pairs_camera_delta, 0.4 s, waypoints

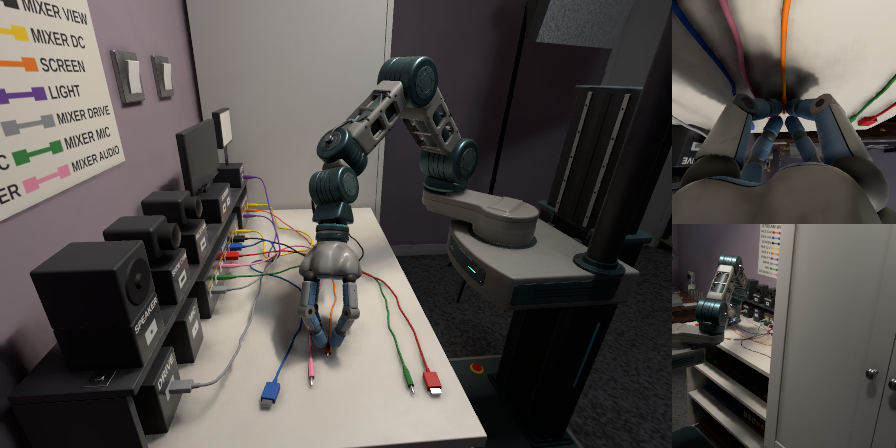R -13 189 577, -4 98 -18, 68 -11 -72, 12, tips 0 -16 158, 16 0 157, 0 15 157, -15 0 158. Base. Camera 430, 1 -92 -40

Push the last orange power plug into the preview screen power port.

position x=+0 y=+1 z=+0 rotation rx=+0.1 ry=+0.0 rz=+0.0 grip=-12 thumb thumb_x=+0 thumb_y=+9 thumb_z=+0 index index_x=-8 index_y=+0 index_z=+0 middle middle_x=+0 middle_y=-8 middle_z=+0 ring ring_x=+8 ring_y=+0 ring_z=+0
